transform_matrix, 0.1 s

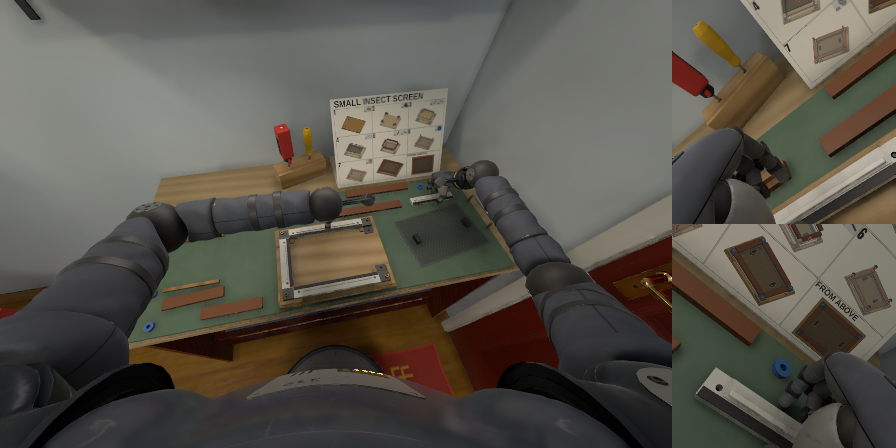R 669 -351 849, 0 0 -100, 98 21 0, 24, tips 14 20 124, 15 74 126, 6 43 74, -10 40 66, -21 39 59. L 527 30 903, 0 2 -100, -98 -20 0, 24, tips 15 -20 125, 15 -74 126, 6 -44 74, -10 -40 65, -22 -39 58. Base. Head 0 55. Camera 122 0 1456, 57 0 -82, 0 -100 0
right matrix: -0.209 0.978 -0.002 0.669 0.978 0.209 -0.004 -0.351 -0.003 -0.003 -1.000 0.849; gripper: 0.024; thumb: 0.014 0.020 0.124; index: 0.015 0.074 0.126; middle: 0.006 0.043 0.074; ring: -0.010 0.040 0.066; little: -0.021 0.039 0.059
left matrix: 0.198 -0.980 0.001 0.527 -0.980 -0.198 0.016 0.030 -0.015 -0.005 -1.000 0.903; gripper: 0.024; thumb: 0.015 -0.020 0.125; index: 0.015 -0.074 0.126; middle: 0.006 -0.044 0.074; ring: -0.010 -0.040 0.065; little: -0.022 -0.039 0.058
base: 0.000 0.000 0.000
head: -0.002 0.960

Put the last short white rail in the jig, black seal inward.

right matrix: -0.209 0.978 0.000 0.669 0.978 0.209 -0.005 -0.351 -0.005 -0.001 -1.000 0.843; thumb: 0.015 0.020 0.124; middle: 0.006 0.044 0.074
left matrix: 0.198 -0.980 -0.001 0.527 -0.980 -0.198 0.017 0.031 -0.017 -0.003 -1.000 0.909; thumb: 0.015 -0.019 0.125; index: 0.015 -0.073 0.126; ring: -0.010 -0.040 0.066; little: -0.021 -0.039 0.059
